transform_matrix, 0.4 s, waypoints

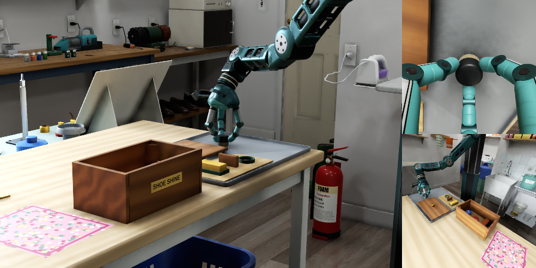R 406 -362 33, 0 0 -100, -75 -66 0, 30, tips 0 -23 152, 20 12 152, -21 12 152. Base. Camera 334 1629 512, 7 -97 -23, -100 -7 1
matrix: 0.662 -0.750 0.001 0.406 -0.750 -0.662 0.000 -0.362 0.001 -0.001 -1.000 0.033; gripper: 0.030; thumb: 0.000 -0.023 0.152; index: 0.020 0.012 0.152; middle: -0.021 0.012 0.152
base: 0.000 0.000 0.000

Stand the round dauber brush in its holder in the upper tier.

matrix: 0.664 -0.747 0.001 0.400 -0.747 -0.664 0.000 -0.347 0.001 -0.001 -1.000 0.052; gripper: 0.015; thumb: 0.000 -0.015 0.149; index: 0.011 0.007 0.148; middle: -0.011 0.006 0.148
